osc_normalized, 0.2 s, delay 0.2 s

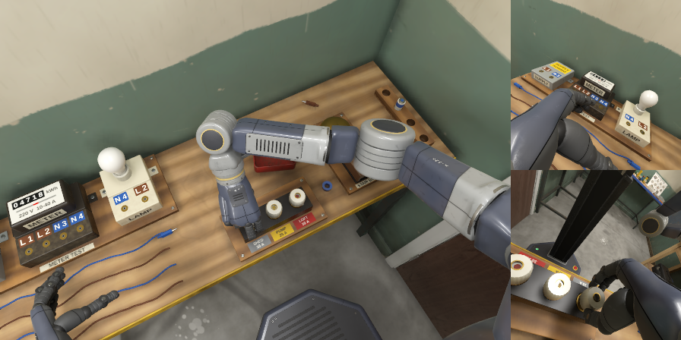R 404 60 84, 1 -1 -100, -99 15 -1, 29, tips 15 26 124, 25 71 126, 6 70 125, -10 43 56, -22 41 51. L 401 402 170, 56 -60 -57, -73 -69 1, 96, tips 15 12 123, 21 -106 124, 4 -106 125, -13 -107 122, -28 -104 102. Base. Camera 169 142 854, 39 -17 -90, -45 -89 -2

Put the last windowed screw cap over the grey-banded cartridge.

[0.000, -0.002, -0.001, 0.000, -0.004, -0.644, 0.70, 0.000, 0.000, 0.000, 0.000, 0.000, 0.000, 0.000, 0.000, 0.000, 0.000, 0.000, 0.000, 0.000, 0.000, 0.000, 0.001, -0.004, 0.001, 0.000, 0.000, 0.000, -1.00, 0.000, 0.000, 0.000, 0.000, 0.000, 0.000, 0.000, 0.000, 0.000, 0.000, 0.000, 0.000, 0.000, 0.000, 0.000, 0.000, 0.000, 0.000]
